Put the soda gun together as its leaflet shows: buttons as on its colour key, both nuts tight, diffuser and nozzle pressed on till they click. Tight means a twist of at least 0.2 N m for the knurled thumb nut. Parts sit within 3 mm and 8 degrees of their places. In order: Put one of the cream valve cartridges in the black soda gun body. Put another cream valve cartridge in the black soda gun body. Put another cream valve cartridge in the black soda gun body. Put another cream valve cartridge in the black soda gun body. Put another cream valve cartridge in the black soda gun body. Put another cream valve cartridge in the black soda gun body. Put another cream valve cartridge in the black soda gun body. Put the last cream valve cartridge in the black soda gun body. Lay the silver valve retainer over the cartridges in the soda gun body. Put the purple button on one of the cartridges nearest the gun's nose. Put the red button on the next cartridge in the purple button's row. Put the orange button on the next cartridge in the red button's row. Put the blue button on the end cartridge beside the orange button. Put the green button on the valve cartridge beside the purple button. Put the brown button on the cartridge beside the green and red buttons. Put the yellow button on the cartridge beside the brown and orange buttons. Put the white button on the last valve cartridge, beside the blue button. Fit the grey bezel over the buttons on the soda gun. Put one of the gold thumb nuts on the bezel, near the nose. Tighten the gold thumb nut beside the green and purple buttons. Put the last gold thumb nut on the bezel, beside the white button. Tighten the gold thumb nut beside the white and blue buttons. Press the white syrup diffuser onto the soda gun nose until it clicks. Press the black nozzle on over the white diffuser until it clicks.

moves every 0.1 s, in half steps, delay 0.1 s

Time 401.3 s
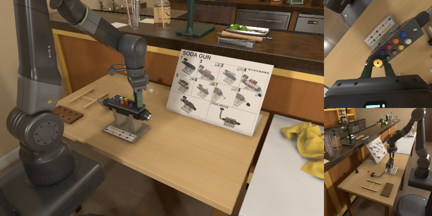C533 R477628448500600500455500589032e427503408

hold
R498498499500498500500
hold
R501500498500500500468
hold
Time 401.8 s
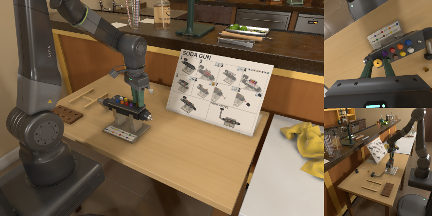C533 R477628448500600500439500580032e427503408

hold
R498498499
hold
hold
R498498499500508500500
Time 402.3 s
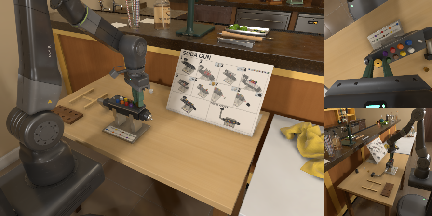C533 R477628448500600500439500580025e427503408

R498498499500546500500
R498498499500586500500
R498498499500604500500
R498498499500606500500
R498498499500608500500
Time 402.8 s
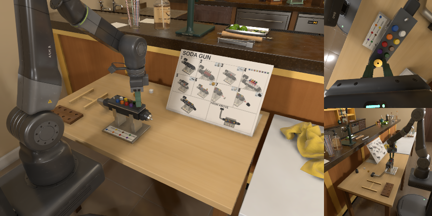C533 R477628448500600500500500600025e427503408

R498498499500608500500
R498498499500608500500
R498498499500608500500
R498498499500608500500
R498498499500608500500
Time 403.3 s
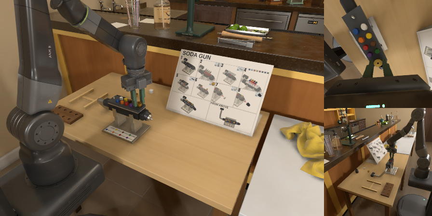C533 R477629448500600500585500552025e427503408

R498498499500606500500
R498498499500606500500
R498498499500608500500
R498498499500608500500
R498498499500608500500
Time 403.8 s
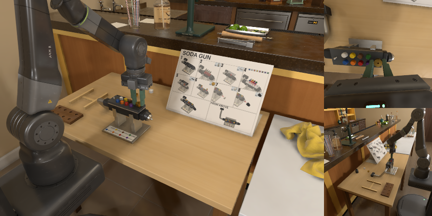C533 R477629448500600500589500454025e427503408

R498498499500608500500
R498498499500608500500
R498498499500606500500
R498498499500606500500
R498498499500608500500
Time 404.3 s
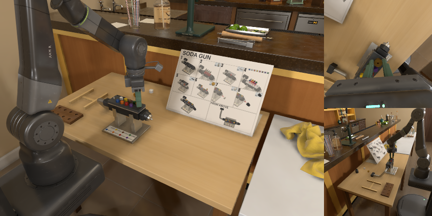C533 R477629448500600500508500400025e427503408

R498498499500608500500
R498498499500608500500
R498498499500608500500
R498498499500608500500
R499498498500608500500
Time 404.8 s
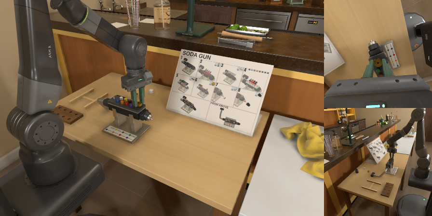C533 R477629448500600500419500442023e427503408

R499498498500600500500
R499498498500564500500
hold
hold
hold
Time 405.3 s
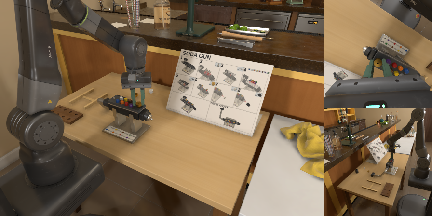C533 R477629448500600500400500495023e427503408

R498498499500530500500
R498498499500552500500
R498498499500540500500
hold
hold
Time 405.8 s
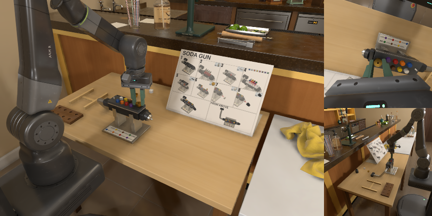C533 R477629448500600500402500520024e427503408

hold
R499498498500530500500
R499498498500552500500
R498498499500540500500
hold
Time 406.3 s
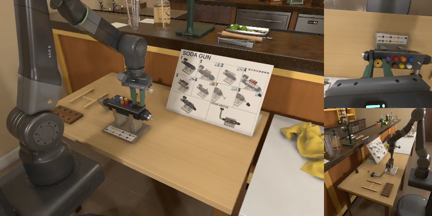C533 R477629448500600500409500541025e427503408

hold
hold
R498498499500500500510
hold
hold
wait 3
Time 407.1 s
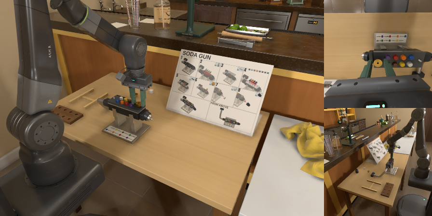C533 R477628448500600500410500544035e427503408

R500492500500498500500
R499482502500492500500
R496478513500482500500
R492482535500472500500
R490490551500466500500
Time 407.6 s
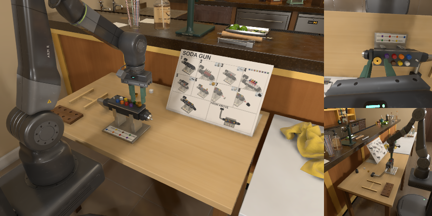C533 R477625449500600500407500537035e426502407

R490496557500466500500
R489500561500466500500
R489500561502464501500
R487500559502464501500
R488498557500464500500
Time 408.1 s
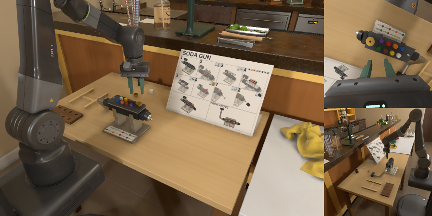C533 R474624465500600500400500505035e426504414

R490498557500464500500
R490498557502464501500
R488500557502464501500
R487500559500464500500
R489498559500464500500
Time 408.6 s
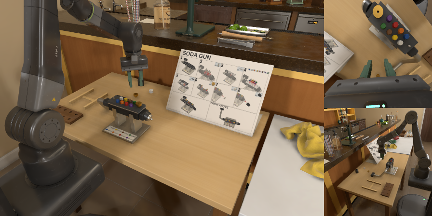C533 R471624481500600500404500471035e427508424

R490498557502464501500
R490500555502464501500
R488502555500464500500
R489502553500464500500
R490504551502464501500
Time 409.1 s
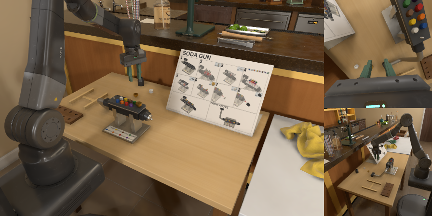C533 R468625498500600500420500440035e427513434

R491510547502464501500
R492512543500464500500
R492516541500466500500
R491520537502466501500
R493522533502464501500
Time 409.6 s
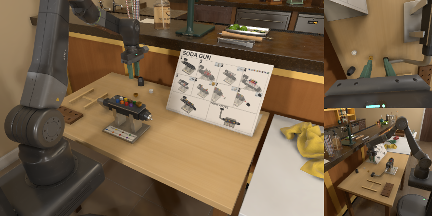C533 R466628511500600499445499416035e428518444

R496524530501464498500
R494528527501464498500
R495532526502464501500
R496536522502464501500
R497538518500464500500
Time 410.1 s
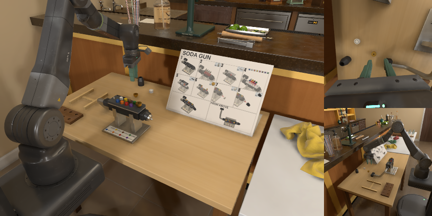C533 R464635520500600500477500403035e428525452

R496540513500464500500
R497544512500464500500
R497546510500464500500
R498550506500464500500
R499548502502470501500
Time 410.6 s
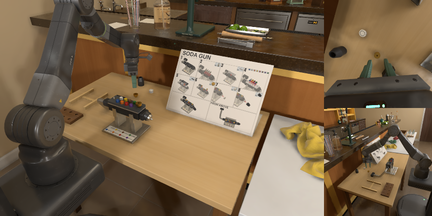C533 R463648524500600499512499401035e429532459

R500540500502480501500
R501524498500488500500
R501508498
hold
hold
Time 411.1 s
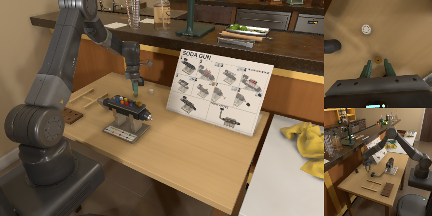C533 R463657525500600500529500404035e430537463

hold
R501506498
R501512498
R501514498
R499512498
R499510498
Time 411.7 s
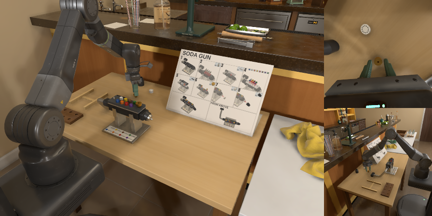C533 R464659525500600500529500404035e430538464

R501506498
R501502498
hold
hold
R501498498500500500466
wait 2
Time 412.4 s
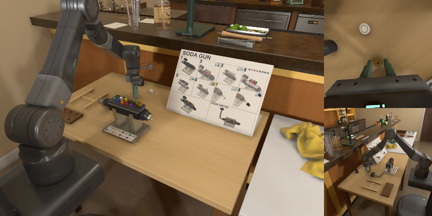C533 R464661525500600500529500404035e431539465

hold
hold
hold
R499488498502496501500
R499468498502488501500
R499448496500480500500
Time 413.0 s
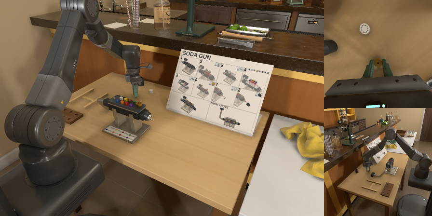C533 R463660525500600500530500405024e431538465

R500436494500472500500
R498430491500466500500
R498432485500464500500
R495438482500464500500
R495444480500464500500
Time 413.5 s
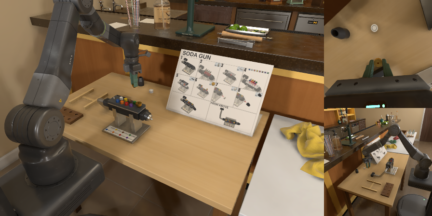C533 R463644523500600500555500416024e429529457

R495448476498464499500
R494452471498466499500
R491458466500466500500
R492462462500464500500
R491466460500464500500
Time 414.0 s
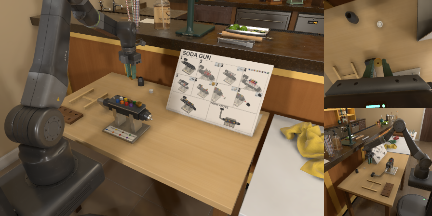C533 R461630516500600500580500439024e426520447

R489470457500464500500
R488476453500464500500
R488480449500464500500
R487486444500464500500
R485490442500464500500
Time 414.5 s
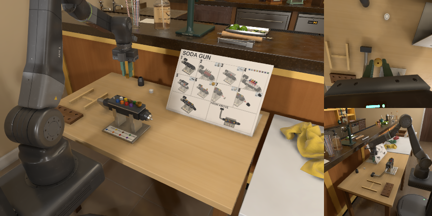C533 R458623504500600501596500471024e423513435

R485494437498466499500
R484496433498466499500
R483498429500464500500
R484498427500464500500
R482498426500466500500
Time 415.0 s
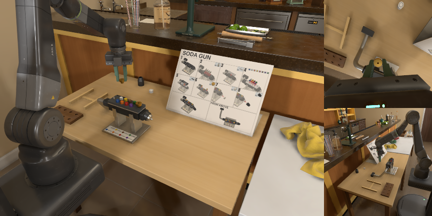C533 R454622487500600500600500505023e419506422

R481498428500466500500
R482500430500466500500
R483506435498468499500
R487512451498472499500
R495516476500482500500
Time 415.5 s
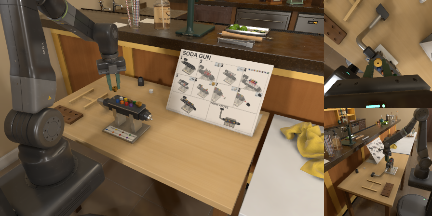C533 R449622468500600500593500536023e415501408

R498514491499490502500
hold
R500500500
hold
hold
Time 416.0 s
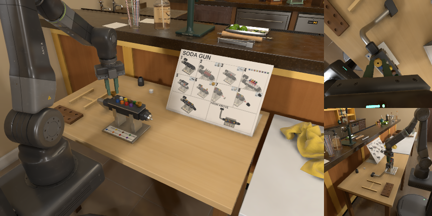C533 R448625465500600500589500545023e416501408

hold
hold
R500500500
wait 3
R500500500
R500502500
R500506500
R501508498
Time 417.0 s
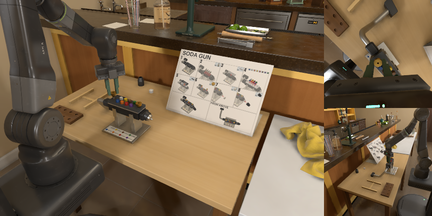C533 R449626465500600500589500545023e416501408

R501508498
R498508499
R498506499
R500504500
R500502500
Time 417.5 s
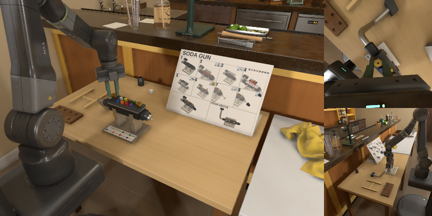C533 R449628465500600500589500545023e416502410

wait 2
R500502500500544500500
R500502500500590500500
R500502500500606500500
R500502500500608500500
R500502500501608498500
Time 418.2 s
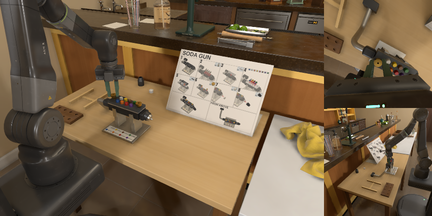C533 R449628465500600500600500494023e416502410

R500502500501608498500
R500502500500608500500
R500502500502608501500
R500502500502608501500
R500502500500608500500
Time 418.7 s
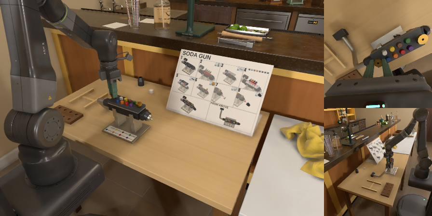C533 R449628465500600500547500412023e416502410

R498502499500606500500
R498502499500606500500
R500502500500608500500
R500502500502608501500
R500502500502608501500
